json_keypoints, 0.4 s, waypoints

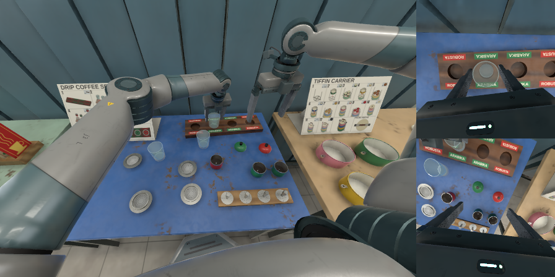R 498 -338 238, 0 0 -100, 0 -100 0, 128. L 712 -188 75, 26 0 -97, 0 -100 0, 75. Base. Head -13 49. Camera 132 -21 594, 64 -15 -75, -22 -97 0
{"right": {"points": [497.8, -337.6, 358.2, 498.2, -263.8, 238.0, 497.9, -411.8, 238.3]}, "left": {"points": [681.1, -187.6, 191.2, 712.1, -235.0, 75.3, 712.4, -140.1, 75.4]}, "base": [0.0, 0.0, 0.000], "head": [-0.227, 0.851]}

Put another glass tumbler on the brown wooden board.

{"right": {"points": [497.8, -337.6, 358.1, 498.3, -263.8, 237.9, 497.9, -411.8, 238.2]}, "left": {"points": [680.9, -188.2, 204.6, 712.0, -239.3, 88.7, 712.3, -137.0, 88.8]}, "base": [0.1, -0.1, 0.000]}
